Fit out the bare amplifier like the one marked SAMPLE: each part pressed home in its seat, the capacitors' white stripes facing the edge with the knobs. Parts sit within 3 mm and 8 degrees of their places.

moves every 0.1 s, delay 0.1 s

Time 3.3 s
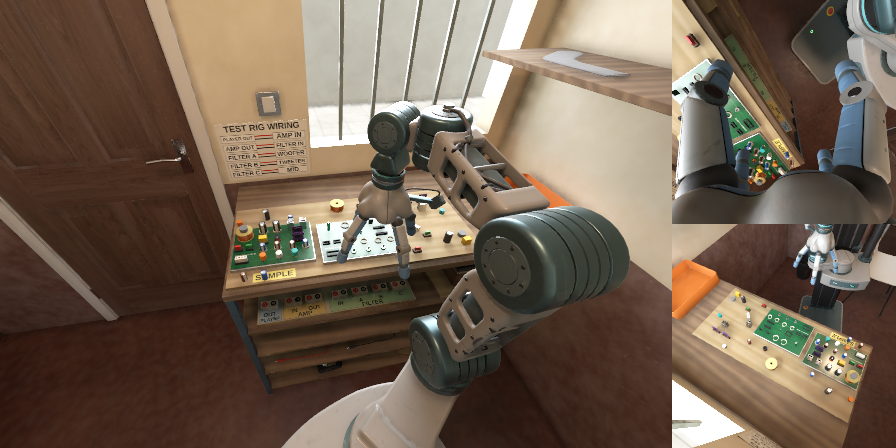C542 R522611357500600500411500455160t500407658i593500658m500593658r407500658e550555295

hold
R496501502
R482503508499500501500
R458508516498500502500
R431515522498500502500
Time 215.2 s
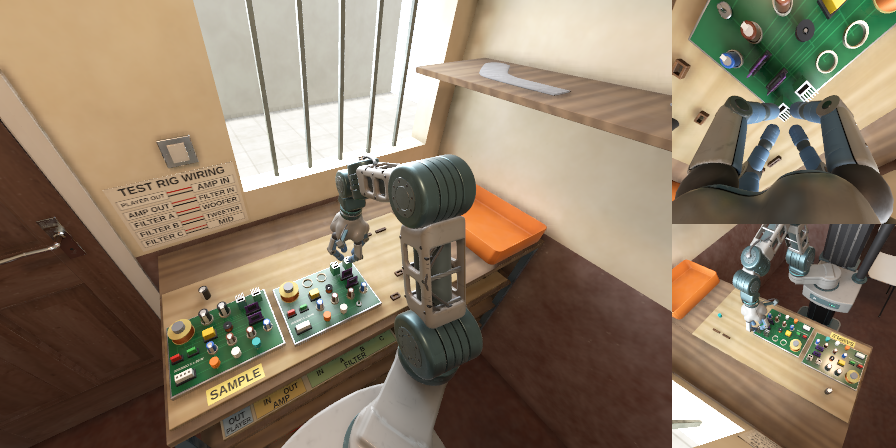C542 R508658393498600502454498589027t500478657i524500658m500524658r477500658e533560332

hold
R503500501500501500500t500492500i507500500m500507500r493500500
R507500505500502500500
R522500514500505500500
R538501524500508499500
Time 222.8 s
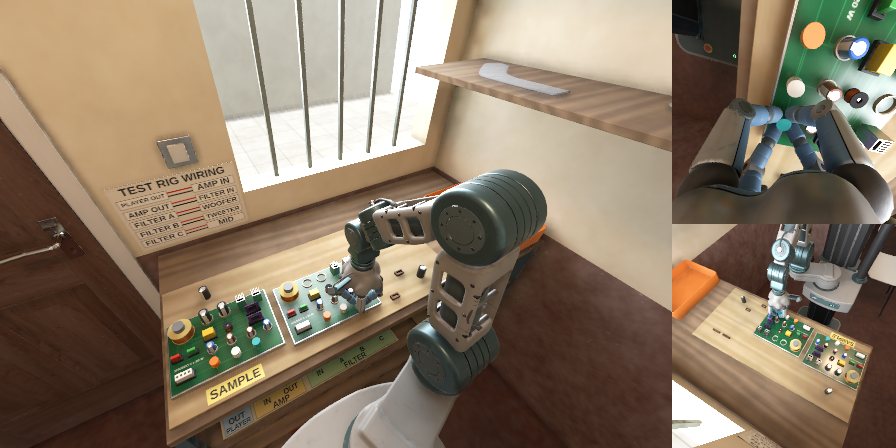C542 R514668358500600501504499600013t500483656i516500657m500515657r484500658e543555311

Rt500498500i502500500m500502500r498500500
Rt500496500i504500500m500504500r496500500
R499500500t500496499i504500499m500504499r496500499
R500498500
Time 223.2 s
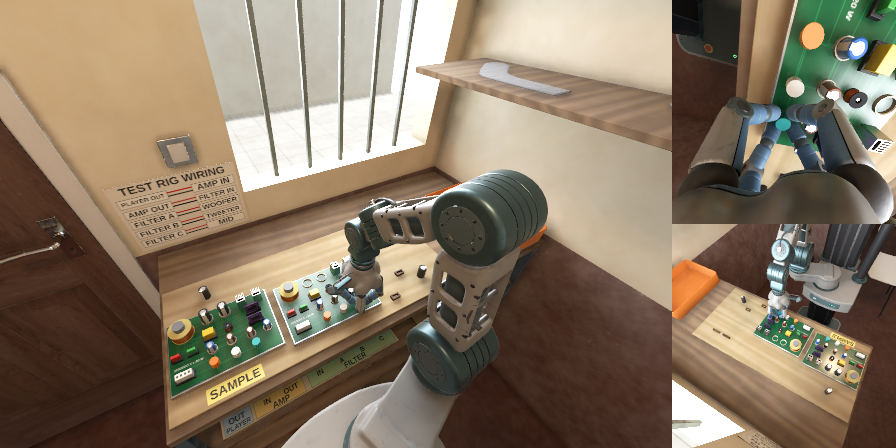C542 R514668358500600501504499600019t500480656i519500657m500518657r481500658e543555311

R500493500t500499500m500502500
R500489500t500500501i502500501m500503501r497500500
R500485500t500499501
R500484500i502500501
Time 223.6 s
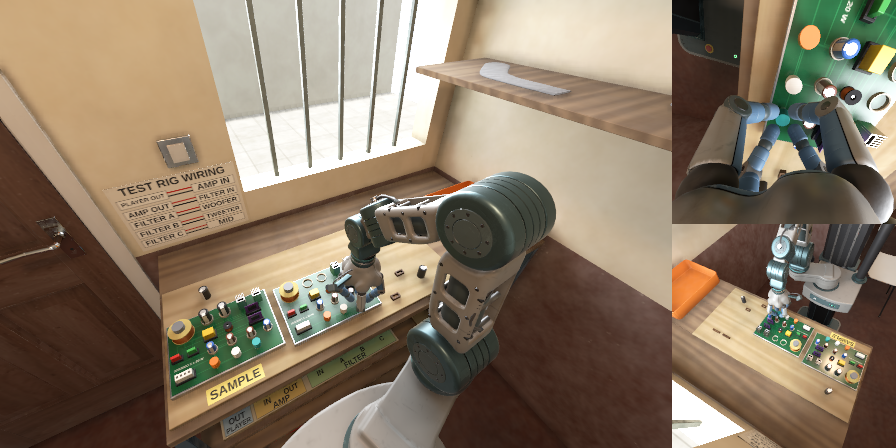C542 R514663358500600501504499600025t500478657i522500658m500522657r477500658e545554308

R500490500i501500500
R500497500m500501500
hold
hold
R502498501500499500500t500494501i506500500m500506500r494500500
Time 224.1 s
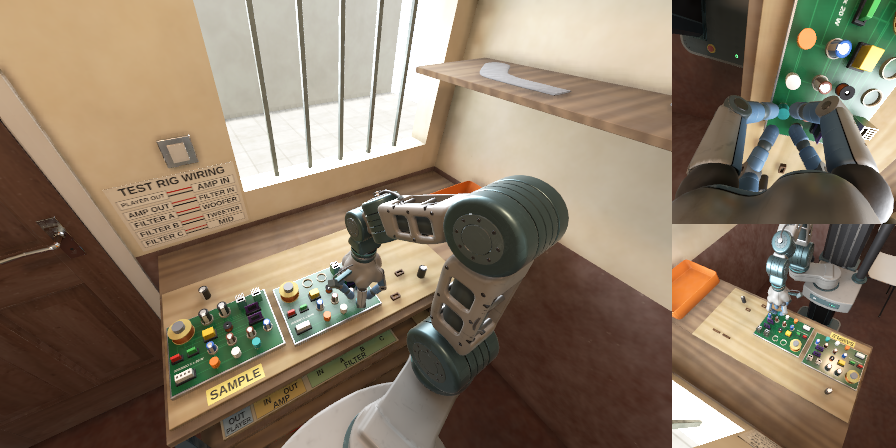C542 R514661358500600501504499600027t500477657i523500658m500523658r476500658e545554307

R507497504500497500500t500489501i511500500m500510500r490500500
R521498512500490500500i510500500
R536500520500483500500
R550500528500477500500m500503500
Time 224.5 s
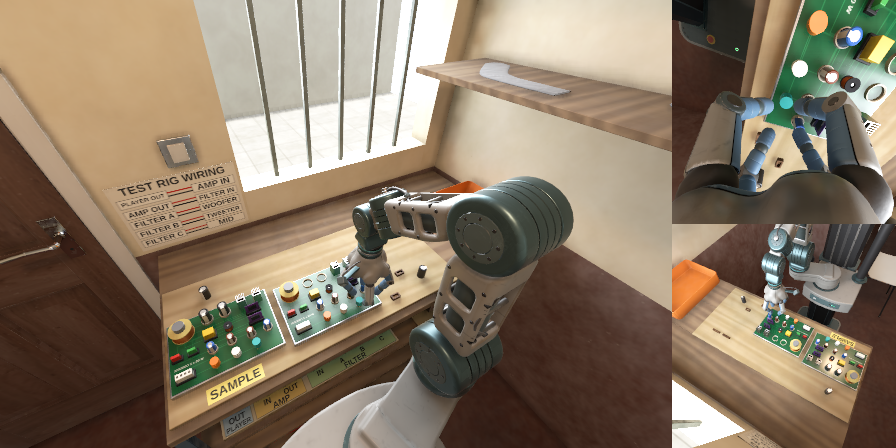C542 R520660361500600501494499600045t500467658i532500658m500532658r468500658e547554307

R558500532500473500500e514505514
R561500534500472499500e516508519
R561500534500471499500
R559500533500472499500
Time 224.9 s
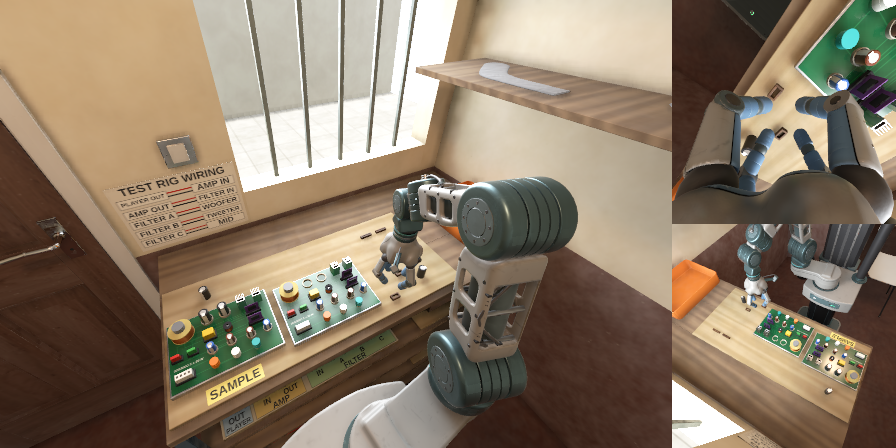C542 R544660375500600500457500590048t500466658i534500658m500533658r466500658e551556313

R555500531500474499500
R543500524501480500500
R528500516501486500500
R513500508501493499500
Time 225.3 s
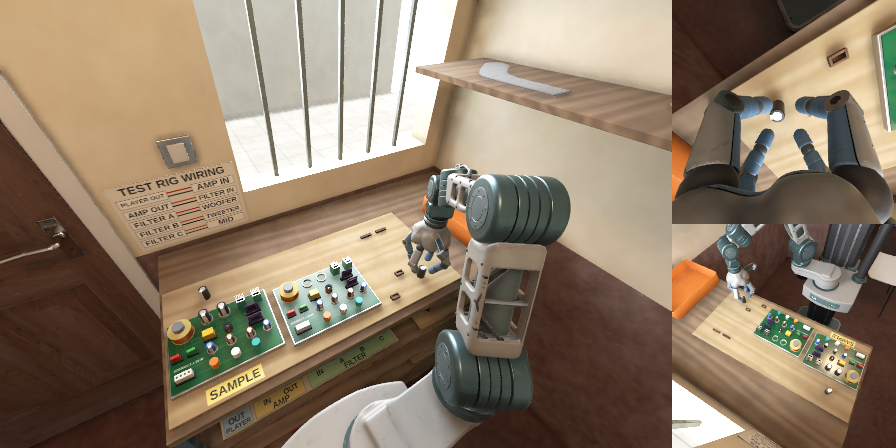C542 R565660385499600500429500571048t500466658i534500658m500533658r466500658e558560322

hold
hold
hold
hold
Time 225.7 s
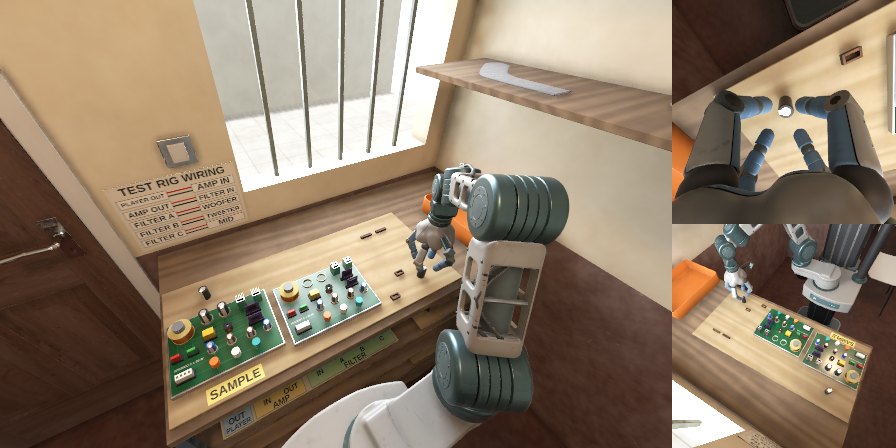C542 R567660387500600500427500568048t500466658i534500658m500533658r466500658e560561323

R498506500t500506500i495500500m500495500r506500500
R497512500
R497516500t500506500i495500500m500495500r506500500
R499516500t500507500i495500500m500495500r506500500
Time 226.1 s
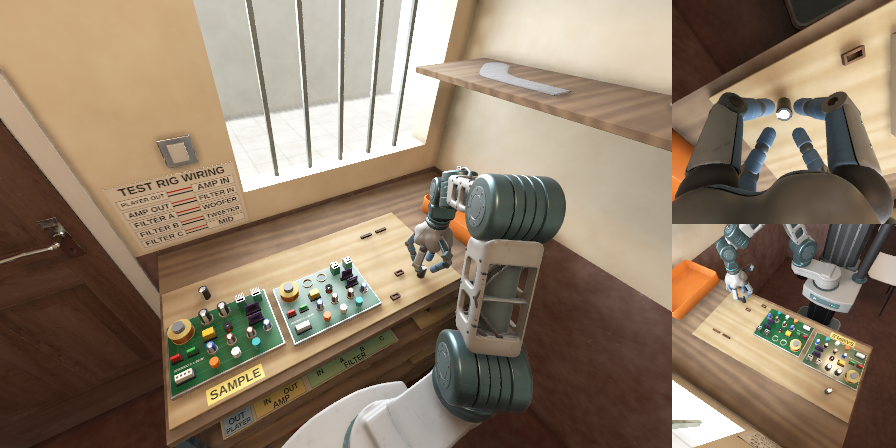C542 R566663387500600500427500568039t500471658i530500658m500530658r471500658e559562324

R500513500t500506500i495500500m500495500r506500500
R500509500t500507500i495500500m500495500r506500500
R500505499t500507500i495500500m500495500r506500500
Rt500507500i495500500m500495500r506500500
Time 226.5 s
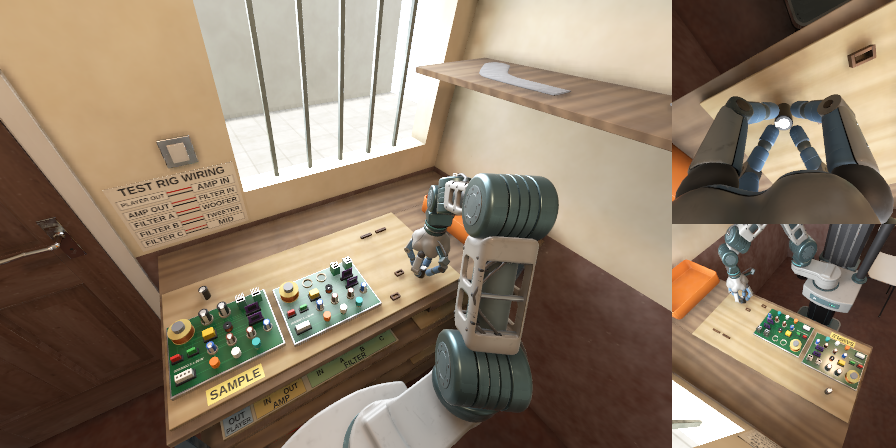C542 R566668387500600500427500568025t500480658i524500658m500524658r478500658e560563327

R500500500t500507499i495500500m500495500r506500499
Rt500501499i494500500m500499500r502500499
Rt500504499i498500500m500497499r503500499
Rt500512494i486500493m500483492r517500492
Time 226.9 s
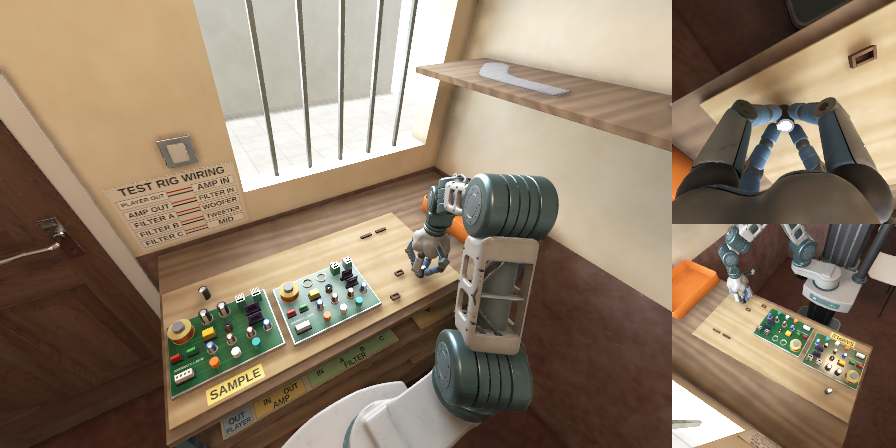C542 R566668387500600500427500568022t500482658i521500659m500523658r480500658e560563327

Rt500521489i474500484m500471484r529500483
R500497500i474500484m500472484
R500488500
R500477500
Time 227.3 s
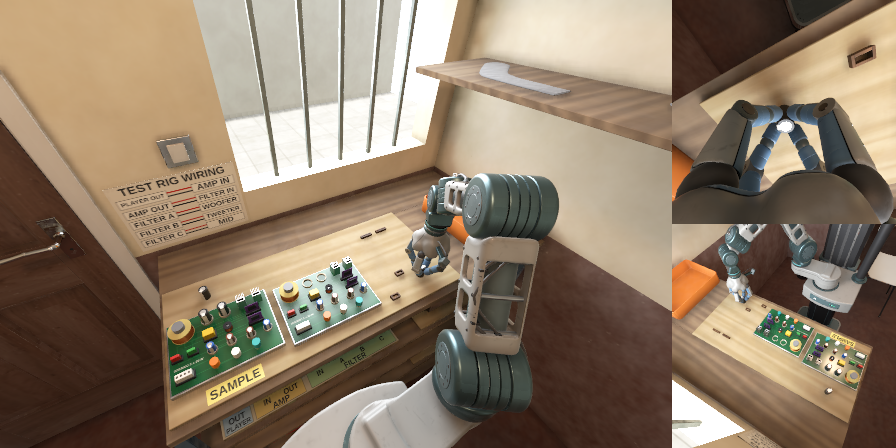C542 R566667387500600500427500568018t500484658i519500657m500521658r482500658e559563327

R497462500500501500500
R492452499500504500500
R474461498499511500500t500521488i472500482m500469481r530500481
R455478497499519500500t500523486i469500479m500466478r533500478e486495491
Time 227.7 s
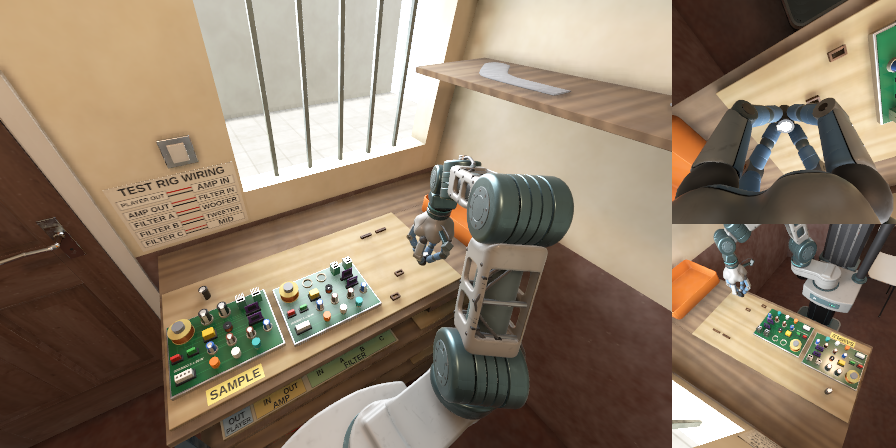C542 R561650387500600501432500573018t500484658i519500657m500521658r482500658e556558319

R439492496499527500500t500525484i466500476m500463475r536500475
R431497495500532500500
R426500495500533501500
R425501495500533501500
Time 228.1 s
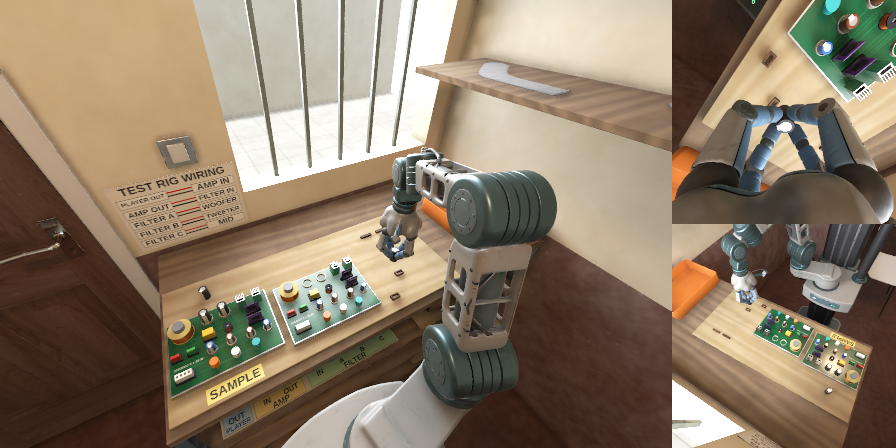C542 R538647385501600500463500593018t500484657i519500657m500521658r482500658e550557318

R426503494500534501500
R426506495500534500500
R428511495500533500500
R433513495500531501500
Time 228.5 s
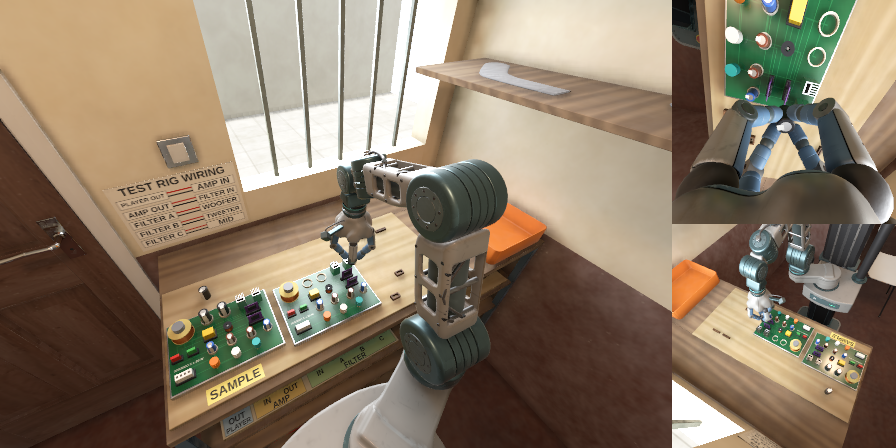C542 R503650383501600500517500599018t500484657i519500657m500521658r482500658e533557324

R449511496500524501500
R466507498500516501500
R484503499500508501500
hold
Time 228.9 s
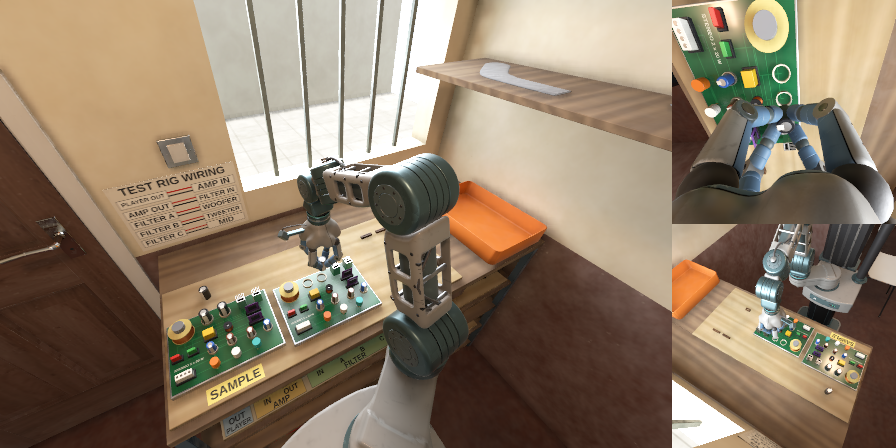C542 R487654382501600500541500591018t500484657i519500657m500521658r482500658e525558328

Rt500522487i469500480m499466478r533500478
Rt500517491i476501485m499472484r527501484
Rm499472484
Rm499472483
Rm499472483
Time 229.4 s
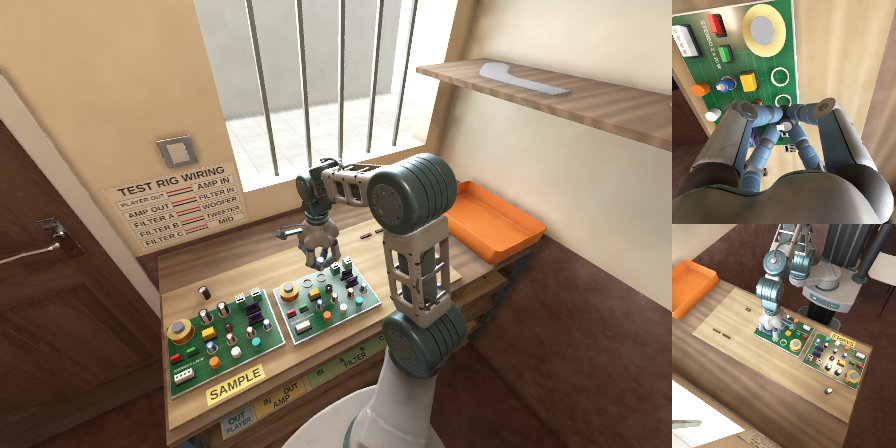C542 R486654382500600500542500591018t500484658i519500657m500521658r482500658e524558328

R501500500
hold
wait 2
R500506498501504499500
R500513497502506499500
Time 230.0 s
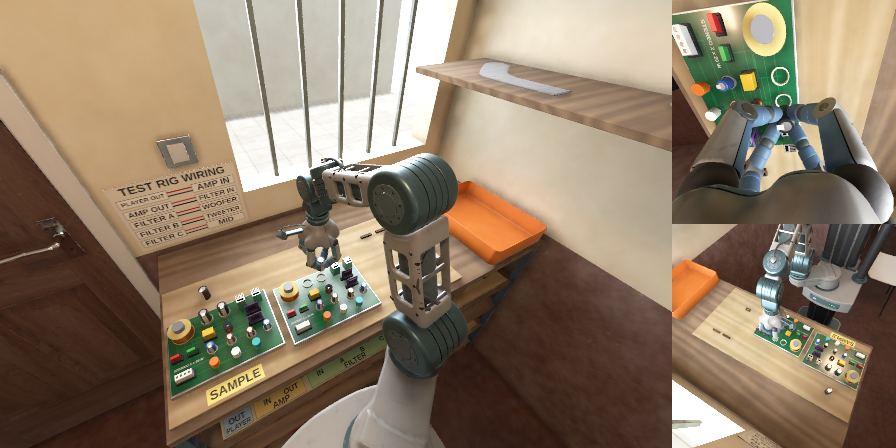C542 R487654382500600500542500591018t500484658i519500657m500521658r482500658e525558328

R499517497502505499500
R500517499
R500513500i475501485m499472483r527501484
R500509500i475501485m499472483r527501484
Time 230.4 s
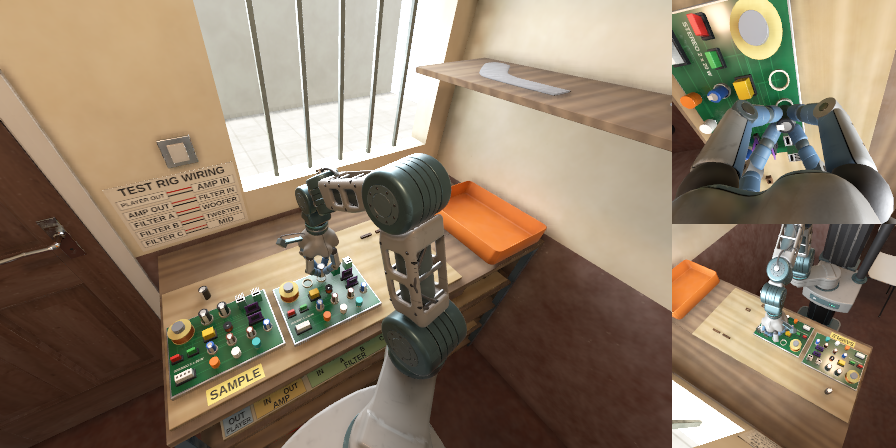C542 R487661381502600502548497588018t500484658i519500657m500521658r482500658e523559329

R500507500i475501485m499472483r527501484e501504503
R500507500i475501485m499472483r527501484
R500507499i475501485m499472483r527501484
R500509499t500520489i472501483m499469481r530501481
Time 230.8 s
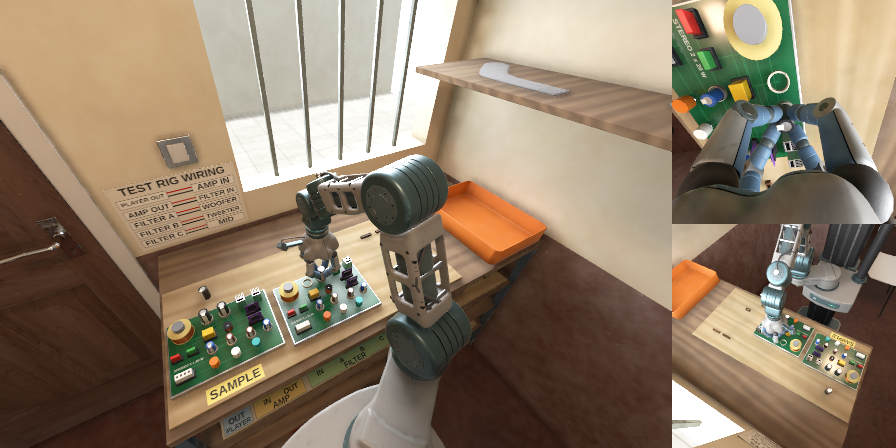C542 R487663381501600502548497588018t500484658i519500657m500521658r482500658e522560331

R500511499t500522487i469501480m499466478r533501478
R500512500t500524485i466501476m499463474r536501475
R500510500i466501477m499463475
Rt500525484m500464476
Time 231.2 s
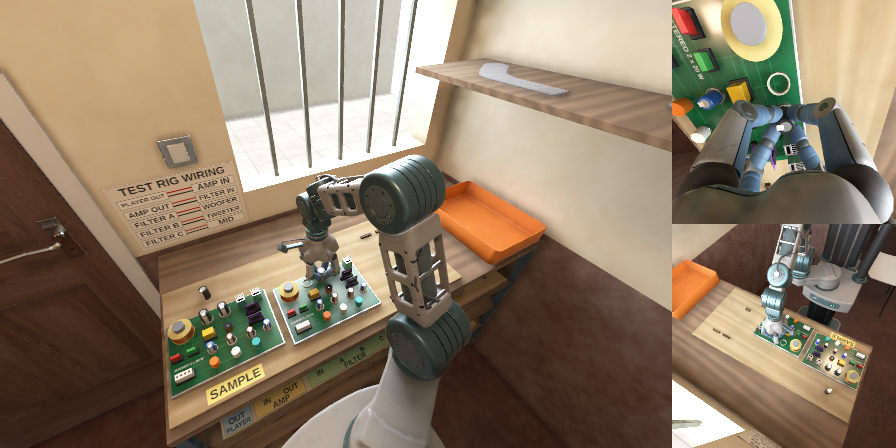C542 R486665381501600503548497588017t500484657i519500657m500521657r482500657e522560332

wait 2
R500505500t500513493i482500490m500481490r520500489
R500501501t500500501i500500499m500499500r499500500
R500500501t500498500i502500500m500502500r498500500
Rt500496500i504500500m500504500r496500500
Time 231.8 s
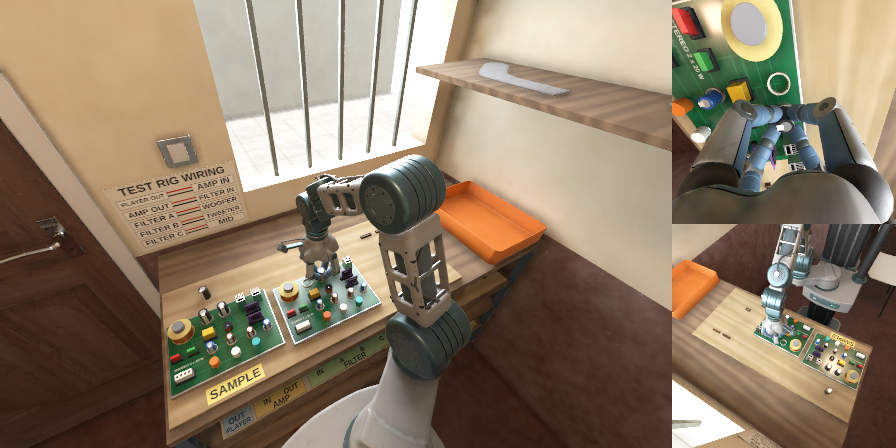C542 R487665381502600502548497588020t500483658i520500657m500522658r480500658e522560331

Rt500492499i506500500m500506499r494500499
Rt500491499i507500500m500506499r494500499
Rt500494500i503500500m500502500r496500500
Rt500499500m500499500r499500500
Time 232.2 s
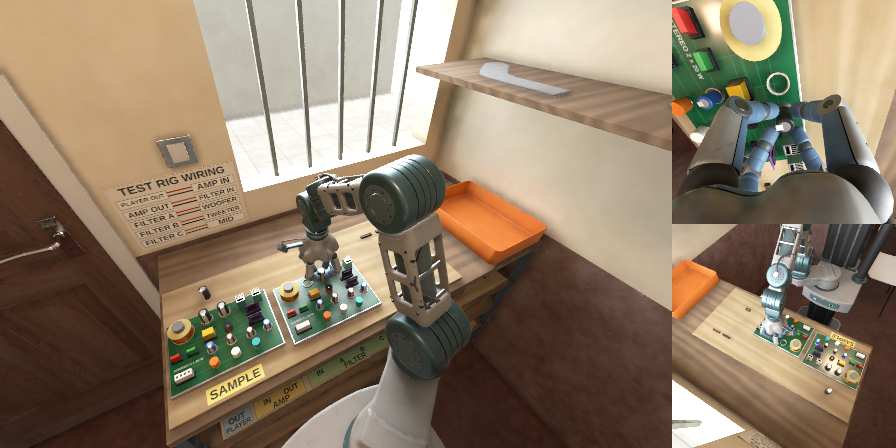C542 R487665381501600502547497588034t500474657i526500657m500528657r475500657e522560331

hold
R495494499t500493500i507500500m500506500r493500500
R484484497500502500500
R467477495500505500500r493500500
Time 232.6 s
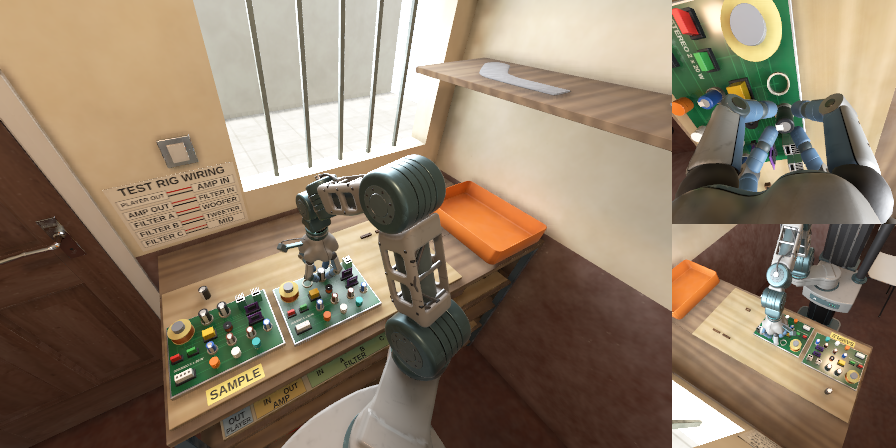C542 R485663381501600502548497588039t500471657i529500657m500529657r472500657e521560330

R448474492500507500500
R435480490499509501500
R429490489499510501500
R428498489499510500500
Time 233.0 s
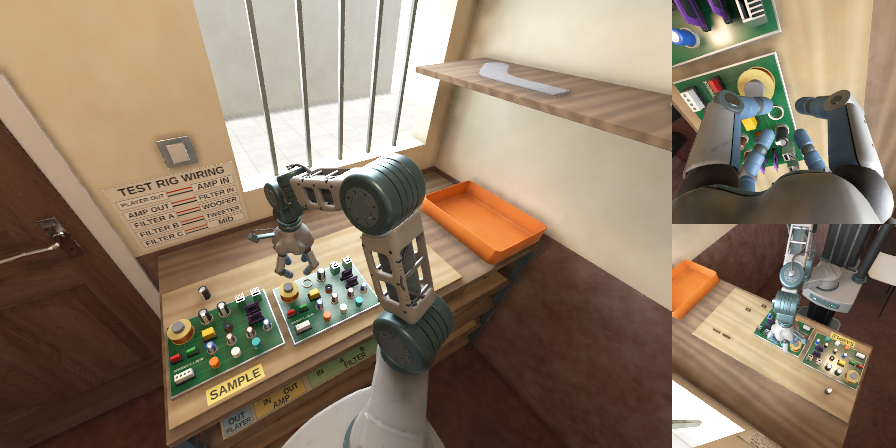C542 R463654377501600501557498582048t500467657i533500657m500533657r467500657e508560332

R428501489500509500500
R428502489500509501500e450516507
R428504489500510501500e449520506
R429508489500510501500e446523505
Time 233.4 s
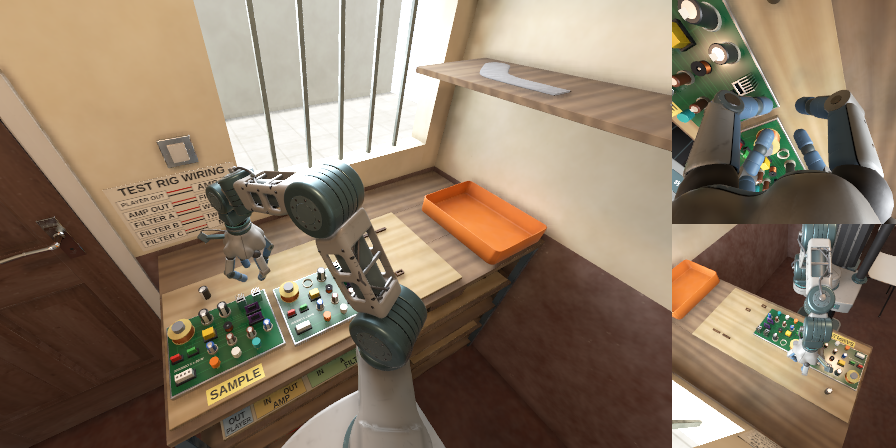C542 R436654373501600501567499574048t500467657i533500657m500533657r466500657e491565334

R430513489500510501500
R441514490500508501500
R459510493500505501500
R477505497501503502500
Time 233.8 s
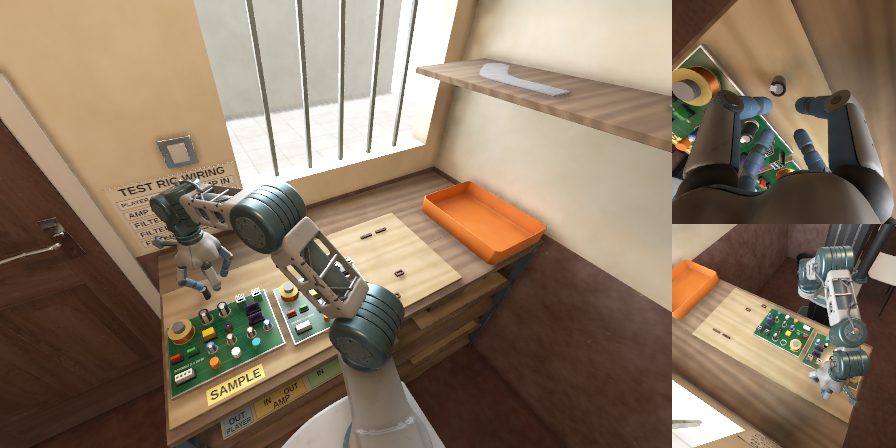C542 R405659368501600499577499563048t500466657i533500657m500533657r466500657e465577336

R491502500
hold
hold
hold
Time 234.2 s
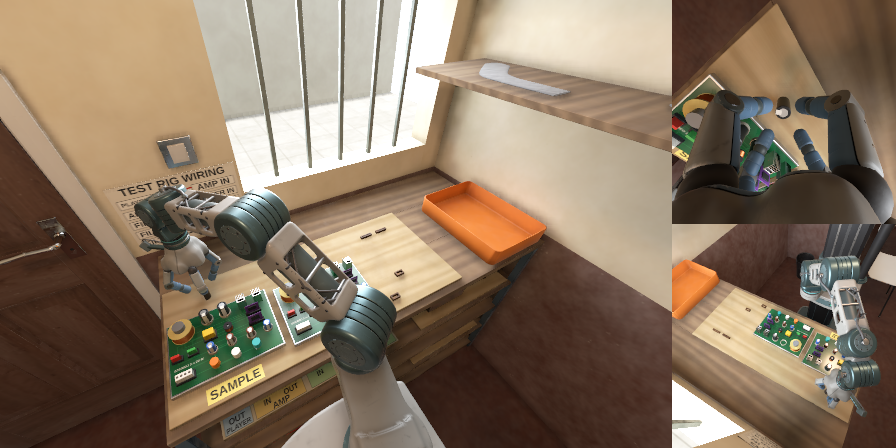C542 R401660368500600500579500562048t500466657i533500657m500533657r466500657e463578336

R501506500t500505500i496500500m500496500r505500500
R501512499
R500516499t500505500
R500516500t500505500i496500500m500496500r505500500
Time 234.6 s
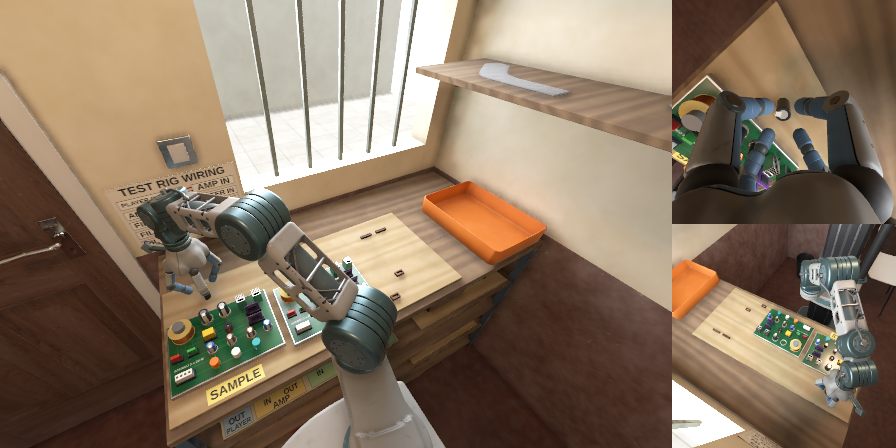C542 R401663368500600500579500562042t500470657i531500657m500531657r469500657e463579336

R500513501t500505500i496500500m500496500r505500500
R501509501t500505500m500496500
R501505500t500505500i496500500m500496500r505500500
Rt500505500i496500500m500496500r505500500
